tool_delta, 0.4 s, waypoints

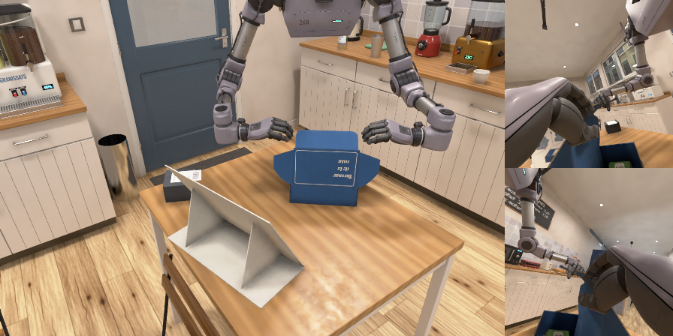R 102 568 1178, 86 51 6, 50 -79 -36, 23, tips 15 28 124, 22 66 125, 5 66 125, -12 66 122, -32 66 109. L 379 567 1138, -80 51 30, 58 79 20, 22, tips 15 -28 124, 22 -66 125, 5 -65 125, -12 -66 121, -32 -66 109. Base. Camera 810, -2 51 86, 100 4 0

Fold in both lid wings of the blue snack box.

R468503478499486527524t500486500i501514500m500514500r499513500l497513500 L468497477502486472525t500514500i501487500m500486500r499486500l497486500 B500500500
